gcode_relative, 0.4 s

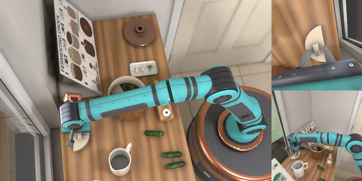R 905 154 843, 0 0 -100, 100 8 0, 42. Camera 711 583 2224, -3 -42 -91, -100 0 4

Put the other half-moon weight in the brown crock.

G91 G1 X0.4 Y0.3 Z-6.4
